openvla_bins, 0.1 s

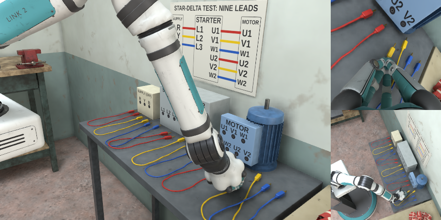R 200 212 790, 44 52 73, 56 48 -68, 2, tips 0 -9 149, 7 -2 151, 8 7 152, -1 7 150, -4 -1 149. Base. Camera 493, 0 -94 -35

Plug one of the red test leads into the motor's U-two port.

126 130 122 128 128 128 92 128 128 128 128 128 128 128 128 128 128 128 128 128 128 128 128 128 128
